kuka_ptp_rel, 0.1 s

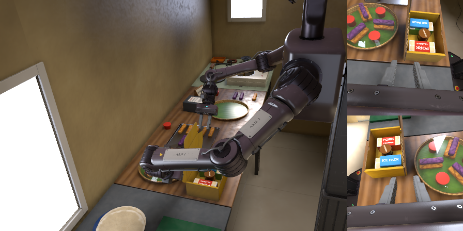R joints 47 41 -56 60 -71 18 5, 526 -187 1000, -1 71 -71, 100 1 0, 32. L joints 45 44 -54 60 -73 18 3, 521 214 1000, 1 -71 -71, -100 -1 0, 32. Torso joints 944. Base. Camera 60 1154 1853, 38 -79 -48, -92 -38 -9

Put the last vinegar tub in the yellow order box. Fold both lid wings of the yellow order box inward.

R: PTP_REL {A1 -0.41, A2 -1.14, A3 -0.40, A4 -0.83, A5 0.96, A6 -0.38, A7 -0.19}
L: PTP_REL {A1 -0.32, A2 -1.18, A3 -0.38, A4 -0.79, A5 0.93, A6 -0.44, A7 -0.12}
